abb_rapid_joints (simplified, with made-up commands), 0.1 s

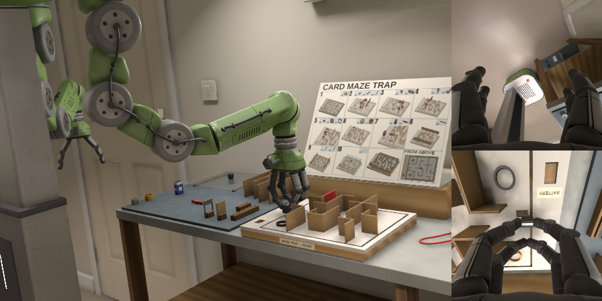R joints 26 -12 52 64 133 130 16, 445 -377 60, 0 0 -100, -1 100 0, 14, tips 19 -14 147, 18 16 147, -18 6 143, -18 -6 143. L joints 46 -27 76 61 123 144 -136, 341 467 137, 0 0 -100, 83 -55 0, 126, tips 18 74 147, 18 -74 147, -18 -74 147, -18 74 147. Torso joints 780. Base. Camera -624 -1189 462, 71 68 -18, 68 -73 -10
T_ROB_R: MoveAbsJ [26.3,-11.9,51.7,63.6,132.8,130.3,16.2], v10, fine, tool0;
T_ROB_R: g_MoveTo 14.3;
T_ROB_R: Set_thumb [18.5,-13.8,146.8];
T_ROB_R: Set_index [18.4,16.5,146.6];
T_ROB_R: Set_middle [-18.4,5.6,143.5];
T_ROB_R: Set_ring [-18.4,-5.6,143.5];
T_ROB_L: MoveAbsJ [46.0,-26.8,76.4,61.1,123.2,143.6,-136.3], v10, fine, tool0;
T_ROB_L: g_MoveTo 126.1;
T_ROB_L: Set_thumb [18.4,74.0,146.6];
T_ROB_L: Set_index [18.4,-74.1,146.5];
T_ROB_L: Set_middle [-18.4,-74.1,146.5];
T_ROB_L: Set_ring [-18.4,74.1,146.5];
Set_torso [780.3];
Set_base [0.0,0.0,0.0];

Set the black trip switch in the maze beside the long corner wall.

T_ROB_R: MoveAbsJ [26.7,-12.1,51.6,63.9,133.1,129.8,16.1], v20, fine, tool0;
T_ROB_R: g_MoveTo 0.3;
T_ROB_R: Set_thumb [18.5,1.0,140.7];
T_ROB_R: Set_index [18.4,-4.7,137.8];
T_ROB_R: Set_middle [-18.4,-6.2,137.2];
T_ROB_R: Set_ring [-18.4,6.2,137.2];
